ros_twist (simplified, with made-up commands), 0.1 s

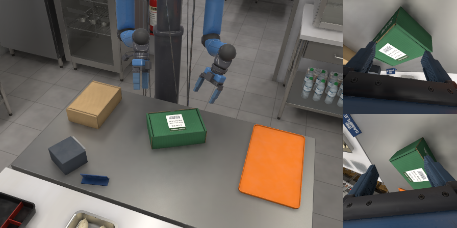R 424 -150 213, 55 -1 -84, -78 35 -52, 94. L 439 143 172, 24 -41 -88, 79 61 -7, 94. Base. Camera 1646 -105 1111, -75 6 -66, 5 100 3

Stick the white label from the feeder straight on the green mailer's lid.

finished: true
